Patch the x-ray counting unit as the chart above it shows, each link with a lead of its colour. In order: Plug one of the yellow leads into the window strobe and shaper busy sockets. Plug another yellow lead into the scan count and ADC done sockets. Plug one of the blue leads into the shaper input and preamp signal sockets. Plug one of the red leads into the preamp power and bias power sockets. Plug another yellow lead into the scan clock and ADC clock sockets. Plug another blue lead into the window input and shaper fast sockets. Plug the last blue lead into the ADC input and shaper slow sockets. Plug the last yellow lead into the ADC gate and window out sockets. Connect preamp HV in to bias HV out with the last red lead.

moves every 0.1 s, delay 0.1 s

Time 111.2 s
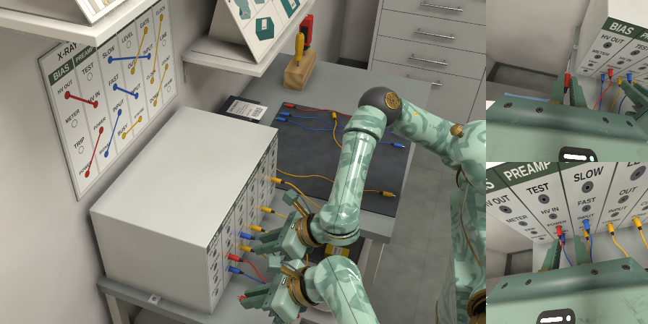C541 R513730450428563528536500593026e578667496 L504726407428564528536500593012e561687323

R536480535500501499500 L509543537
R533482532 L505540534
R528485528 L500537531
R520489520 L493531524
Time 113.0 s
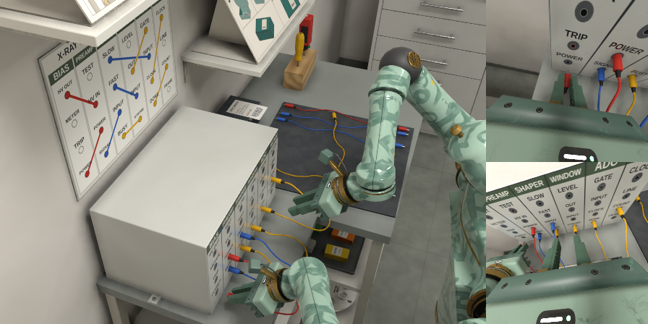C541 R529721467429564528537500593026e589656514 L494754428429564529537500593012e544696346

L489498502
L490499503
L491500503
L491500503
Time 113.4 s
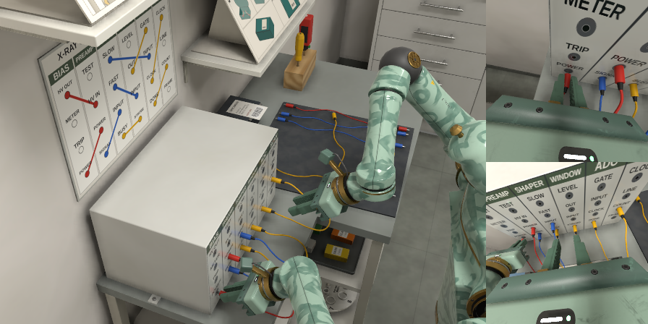C541 R529721467429564528537500593026e589656514 L490753429429564529538500593012e543696347

L491500503
L491500503
hold
hold
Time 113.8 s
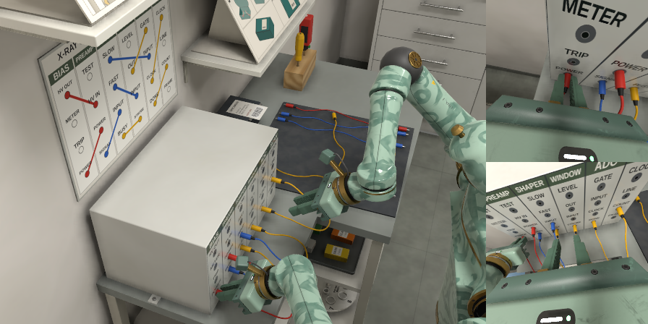C541 R530721467429564528537500593026e589656514 L489753430429564529538500593012e543696348

hold
L499500500
L502499499
L502499499
L502499499
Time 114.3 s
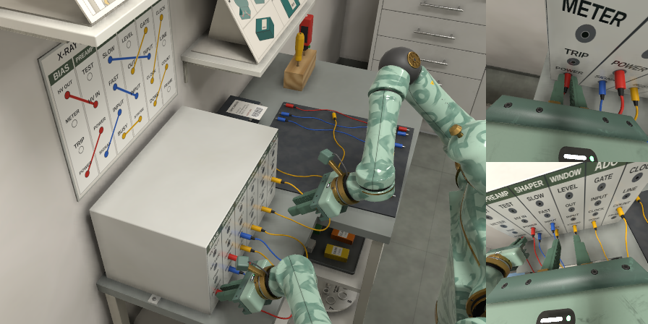C541 R529721467429564528537500593026e589656514 L489754430428563529537500593012e543696347

hold
hold
L502499499500500500514
hold
hold
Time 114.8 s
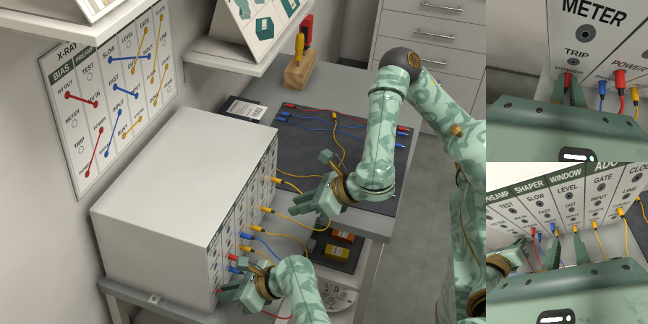C541 R529721467429564528537500593026e589656514 L489754430428563529538500593026e543697347

hold
L501499500
R502498504 L504496499
R504495510500499500500 L507493497
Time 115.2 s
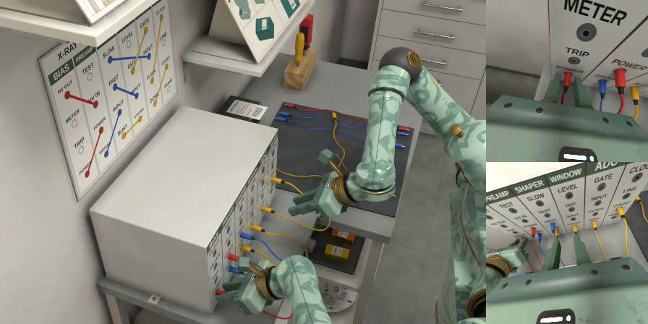C541 R529721467429564528537500593026e590656515 L490753430428563529538500593026e543696347

R507490519500497500500 L513487495
R509487528500496500500 L519481493
R511484535500495500500 L525473491500498500500
R513482538500494500500 L528467491500497500500
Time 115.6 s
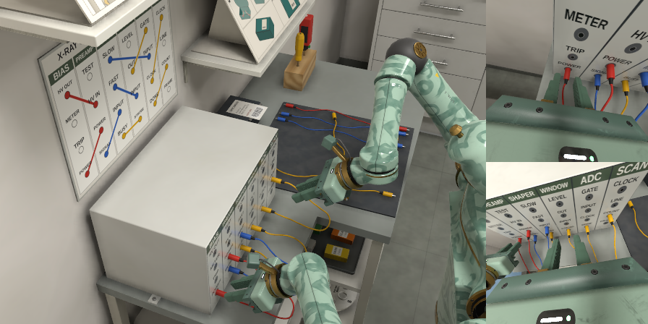C541 R532717476428564524532500595026e595655523 L495747427428563529538500593026e545693344

R512482537501495500500 L529460491499496500500
R511485532501496500500 L530454493499495499500
R508489523500497500500e521511528 L529450493500494499500
R505493515500498500500e512512520 L529450493500494499500
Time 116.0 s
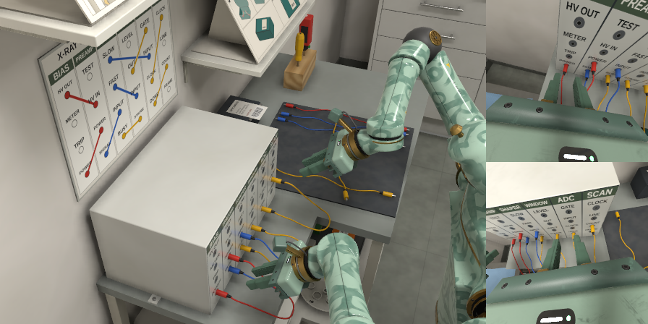C541 R537711490426564519525500597026e608657540 L508730424427564525532500595026e550683340

R502497507e504507509 L526454494500495499500
L523460495500495500500
L516471496499496500500
L511481498
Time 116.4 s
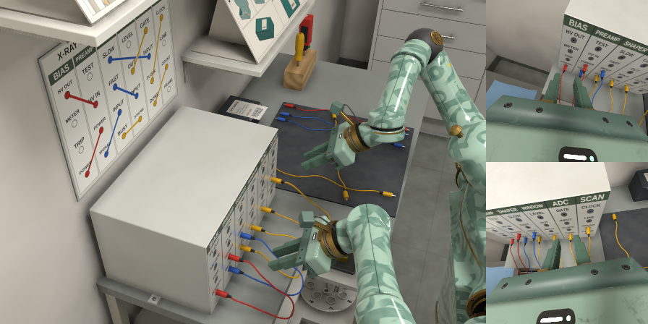C541 R537710493426564518524500597026e611660545 L518712421425564519525500597026e557670339

L505491500500499499500
L502496500
L501500499500499500500
R501499500
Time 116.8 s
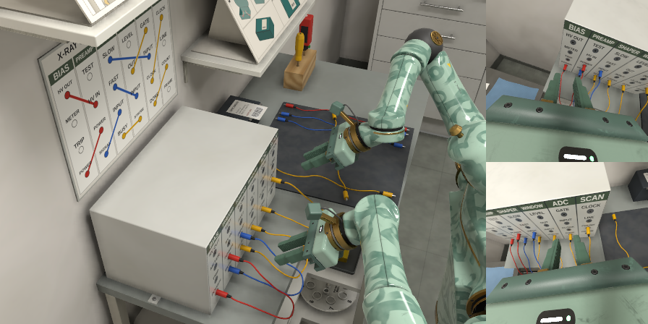C541 R537710493426564519524500597026e611660545 L519709421426564519524500597026e558668340

hold
L500499500
B499495496
B498486489
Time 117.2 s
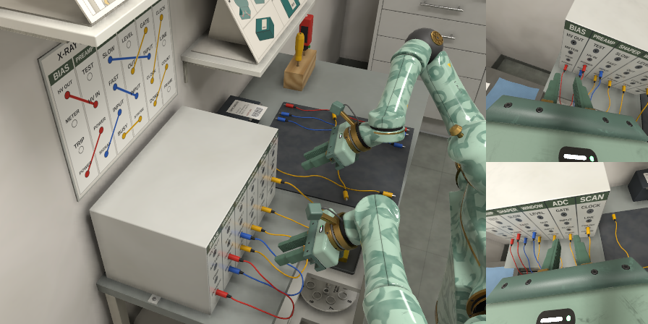C541 R537710493426564519524500597026e611660545 L519709421425564518524500597026e558668340

B497475481
B496465474
B495457468
B493450462
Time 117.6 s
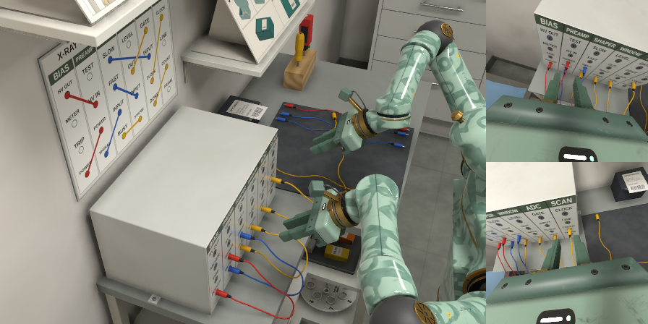C541 R548710514427564524531500595026e626660561 L524710445427564524531500595026e557668361

B492445459
B492443457
B492442456
B492442456
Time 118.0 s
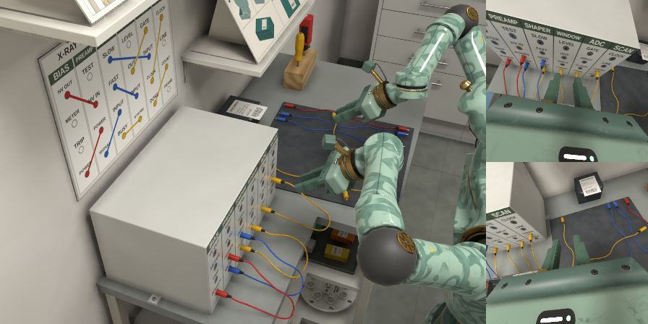C541 R568710549431564533543500591026e651660586 L537710483430564532542500591026e559668395

B493445459
B494452464
B494459470
B496468476
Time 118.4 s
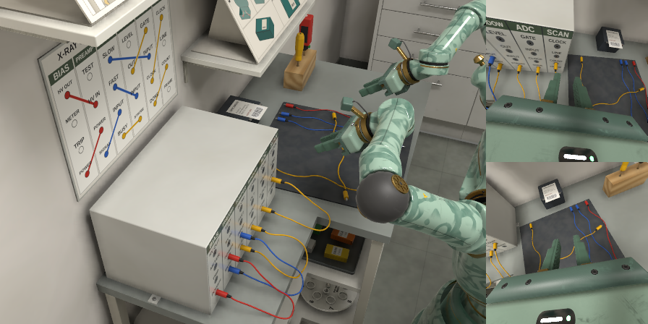C541 R590710577434564540552500586026e676660605 L552709514434564539552500586026e564668425

B497478483
B499489491
hold
hold
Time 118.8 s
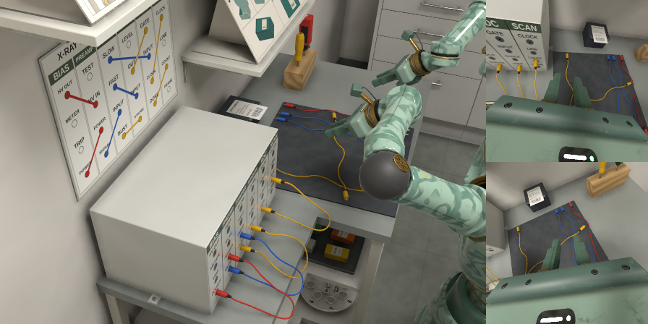C541 R597710585436564542555500584026e684660610 L556709523435564542554500584026e566668434

hold
hold
R500502504 L501501500500496500500
R498506509 L501504498500492500500
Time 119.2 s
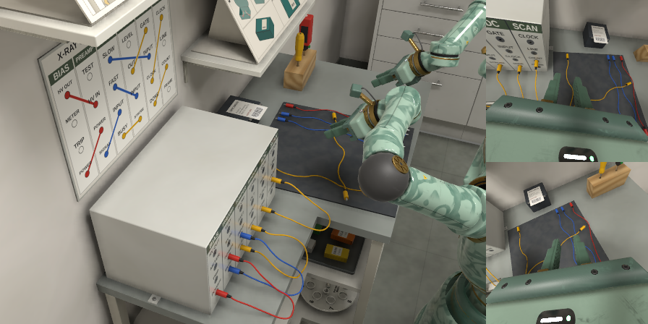C541 R597710585436564542555500584026e684660610 L556709523435564541554500584026e566668433

R496512519 L501508497500485500500
R495516526 L501511495500479501500
R494518530 L500514491500473501500
R494517530 L500516488500469501500
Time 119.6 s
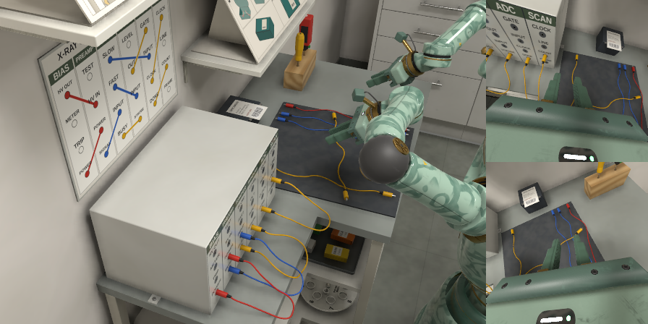C541 R594716595436564542555500584026e686667615 L556715521426564520527500596026e568663446

R496513522 L500517487500467500500
R498508514 L501518487500467500500
R499503506 L502518489500467500500
L504518491500467501500
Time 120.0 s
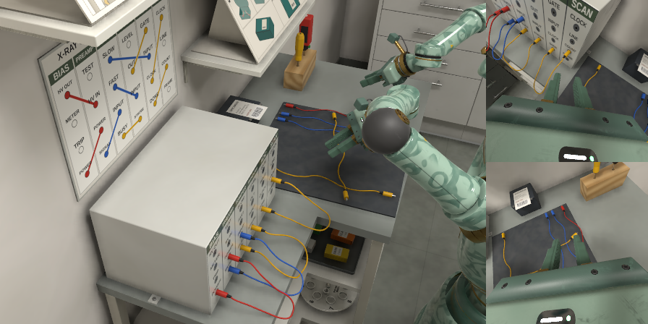C541 R593720601436564542555500584026e687670617 L556721516424564489485500599026e571660459

L506518495500467501500
L508518499501468500500
L511519503501467500500e502520536
L514519506501468500500
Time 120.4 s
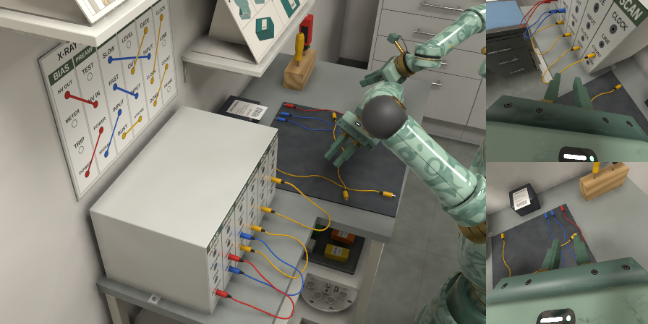C541 R593720602436564542555500584026e687671617 L559729515438564455441500581026e574663475

L516519510500468500500
L517519512500468500500e512518535
L519523514501468500500e510523533
Re500500500 L519526515501469501500e504531527
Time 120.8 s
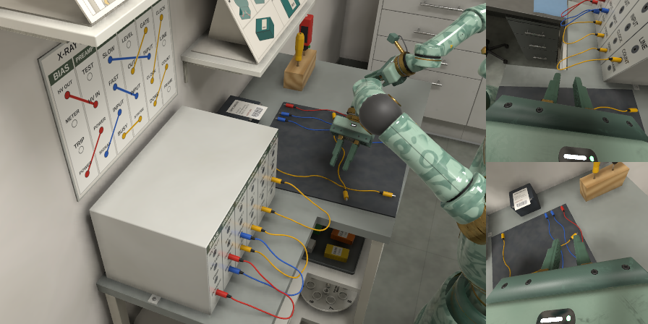C541 R593720602436564542555500584026e687671617 L566739520470564429408500539026e577675493

L517529514501471500500
L513528511501475500500
L509521506501482500500
L506513503500489500500
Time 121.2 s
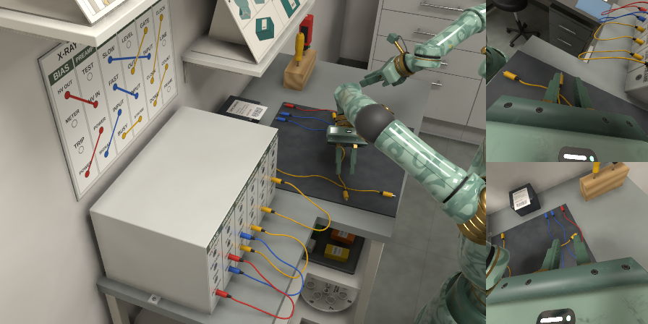C541 R593720602436564542555500584026e687671617 L572750525497564423400500504026e577688500

L503506501500495500500
L501502500
hold
hold
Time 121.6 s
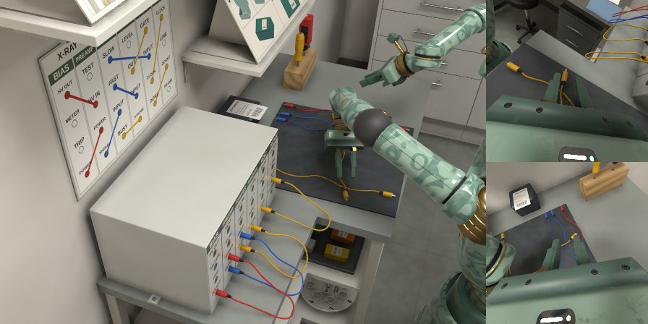C541 R593720602436564542555500584026e687671617 L573751525501564423400500499026e577690501

hold
L500503497
L501507493
L501513487e489506490
L501517484501501500500e487507488
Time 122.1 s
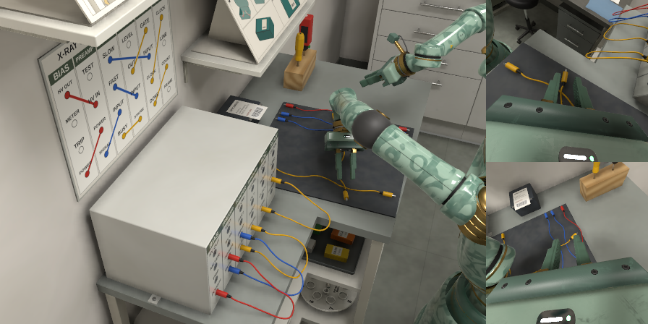C541 R593720602436564542555500584026e687671617 L573753524500564423400500499026e576691500

L501519487e489510491
L501518491e491513493
L501513496
L501508498
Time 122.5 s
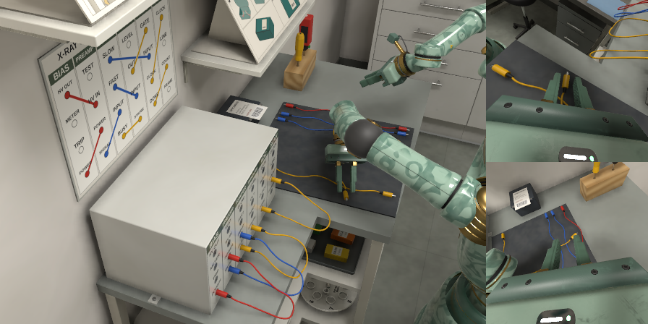C541 R593720602436564542555500584026e687671617 L573761519500564424400500500026e571696496

hold
hold
hold
L499502500500500500474
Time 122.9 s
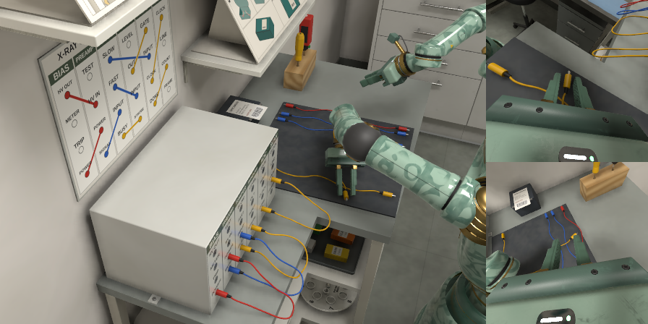C541 R593720601436564542555500584026e687671617 L573762519500564424400500500026e571696496

hold
hold
hold
hold
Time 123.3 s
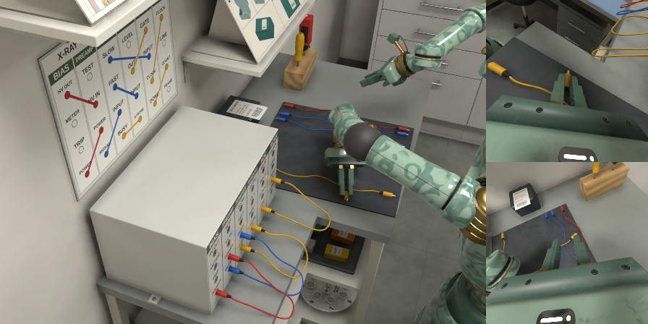C541 R593720601436564542555500584026e687671617 L573762519500564423400500500011e571696496

hold
L500498499
L500494499501501500500
L500489500505504500500
R501500499 L500486502509507500500
R498503501500504500500 L500488503515511499500
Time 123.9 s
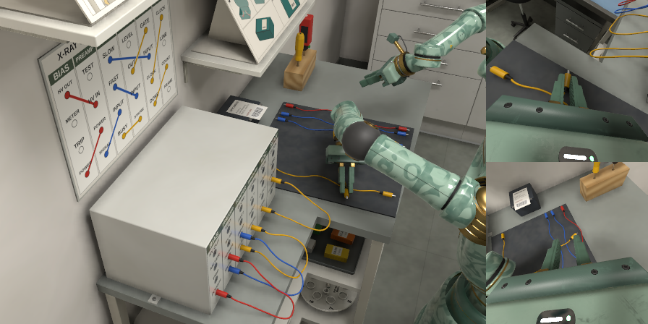C541 R593720602436564542555500584026e687671617 L573758519496569428400500506011e569693493

R494508503500508500500 L500491505519515497500
R487515506500516500500 L499494506523519494500
R482522509500523500500 L499496507525520492500
R477528511500529500500 L499496507526521490500
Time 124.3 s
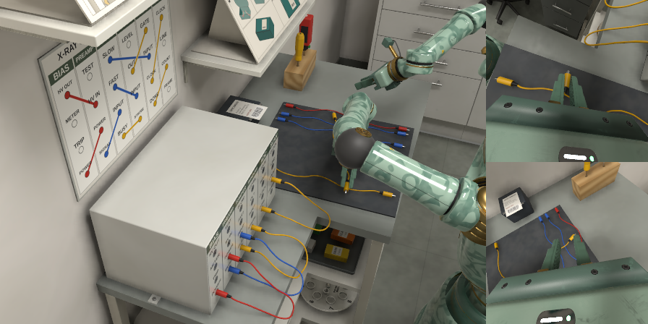C541 R588726604446565554571500571026e675669613 L573756522486589456405501531011e562691479

R476532513500533500500 L499496507526520489500e481517455
R478535512500534500500 L500497507524520487500
R481537510501534500500 L501497507523520485500
R487535506501531500500 L501497507520519485500
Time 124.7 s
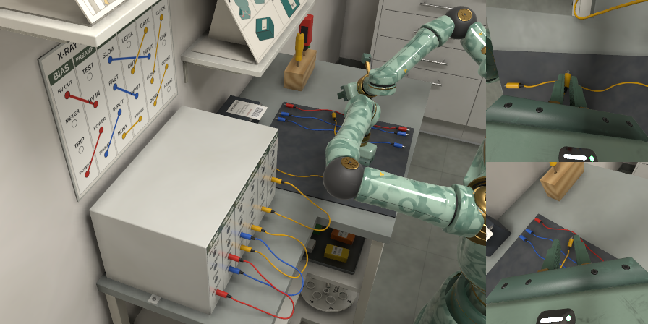C541 R579741610477565573595500530026e649675601 L572754525495600493418500557011e555699460

R491531503500527501500 L500497506517516486500
R495523502500520501500 L501497505512512489500
R498515501500513500500 L501498503507508493500
R500506500 L501499501503503496500
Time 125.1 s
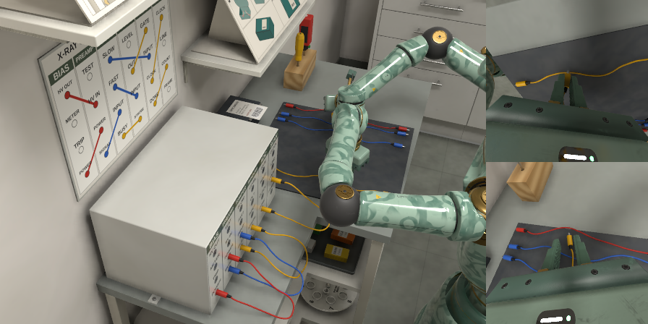C541 R576751611500564577600500500026e637684593 L572753527511599511430500571011e553705451

hold
L501499500500500500500
hold
hold
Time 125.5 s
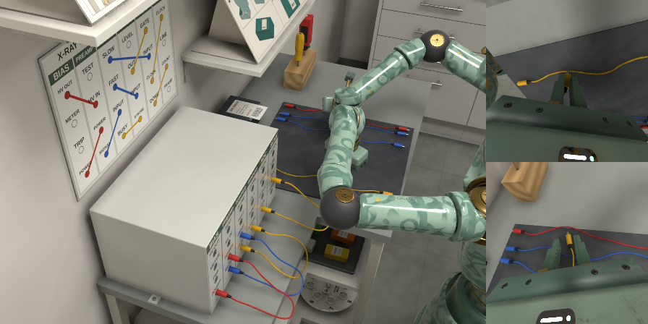C541 R576751611501564577600500499026e636685592 L572753527512599512430500572011e553706450

hold
R501503503
R501507507
R501513512
R501517514
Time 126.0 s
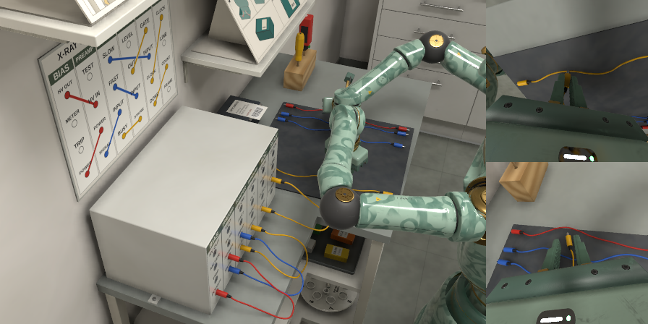C541 R576754614501564576600500499026e636687594 L572753527512599512430500572011e553705450

R501519512
R501518508
R501513504
R501508501
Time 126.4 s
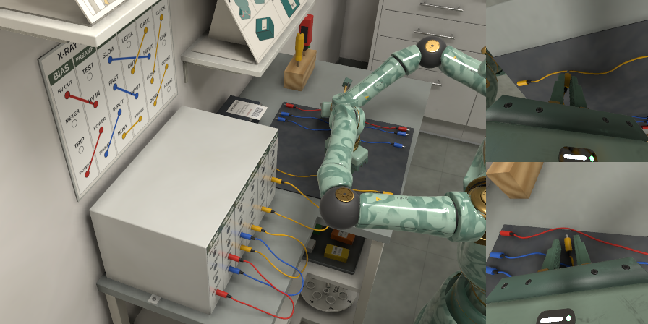C541 R576762618501564577600500499026e636692595 L572753527512599512430500572011e553705450

hold
hold
R500500499500500500474
hold
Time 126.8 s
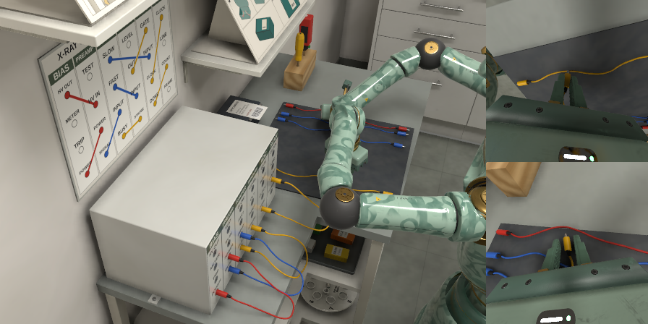C541 R576763617501564577600500499014e636692595 L572753527512599512430500572011e553705450

hold
hold
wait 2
R501494499
R501488497 L500499500500501500500
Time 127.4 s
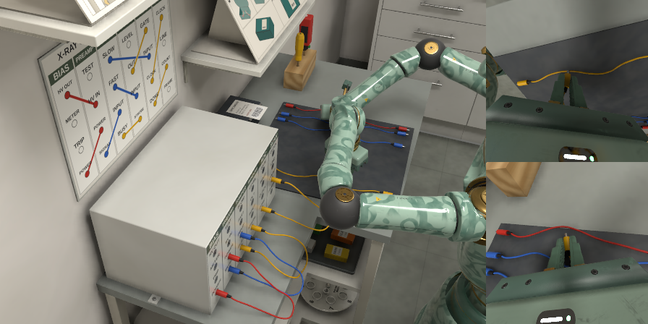C541 R576763617501564577600500499012e636692595 L572753527512599512430500572011e553705450

R501476495 L499496499499503502500
R500466493e505481498 L497493497497506504500
R500457491 L494487495494512507500
R501452489 L491481494492517511500
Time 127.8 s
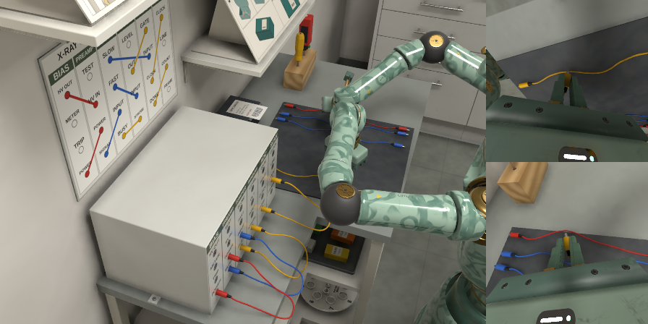C541 R576749615501564576600500499012e638684594 L571750526508599507437500578011e554701452

R501451487500499500500 L488474493491522515500
R502454484500497500500 L487471492490524517500
R502458476500491500500 L486469492491526519500
R503465468500485500500 L486470492493526520500
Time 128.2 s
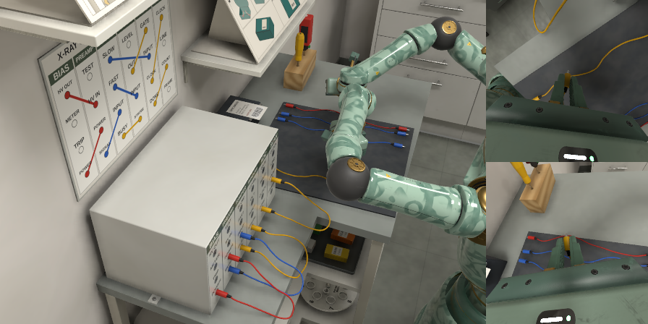C541 R576730608496565576600500505012e642671591 L565739523485599495467500594011e557685456

R504473460501479500500 L486470491495526521500
R504478453500475500500e517482502 L487470492497526521500
R504482449500472500500 L487470492499526520500
R504483449500471500500 L487470492501526520500
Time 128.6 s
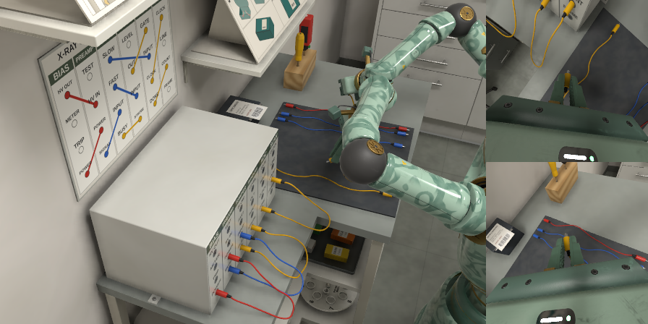C541 R578721589470564571592500539012e649663591 L560727520455589503505500600011e562673451

R504482448500470500500 L487470492503526520500
R504482448500471500500 L488471493505525519500
R504485452500473500500 L489473494506523517500
R503487459499477499500 L491477494507520515500
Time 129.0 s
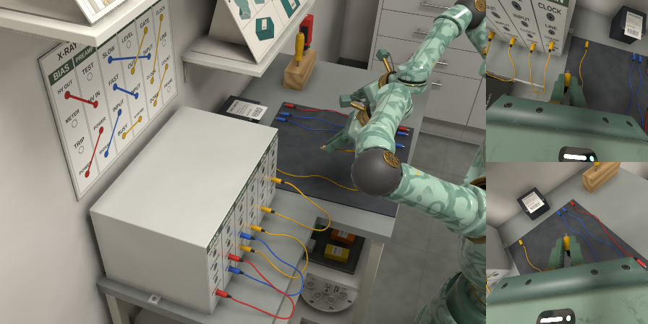C541 R580714568444563553569500573012e655658592 L554716517438573528541500591011e564671435

R502491470499483499500 L494483495505515511500
R501494481499489500500 L497489497503509506500
R501497492 L498495499502504503500
R501499498500498500500
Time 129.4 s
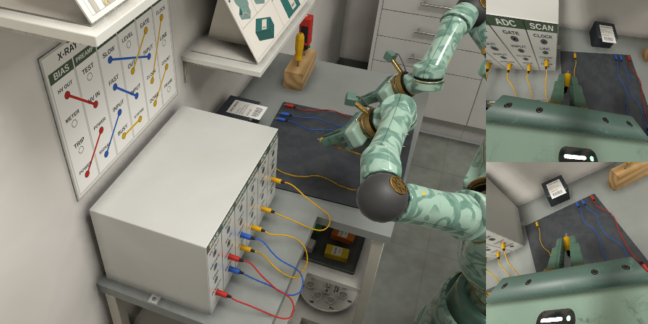C541 R580711559436564542555500583012e656658593 L552710516435564541554500584011e565674425

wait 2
R500499500
hold
B501501505
B505505519
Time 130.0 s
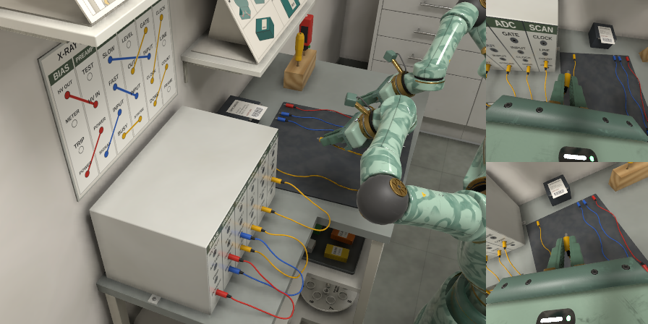C541 R580711559436564542555500584012e656658593 L552711516435564541554500584011e565674425

B510509536
B514513550
B515515555
B513513549
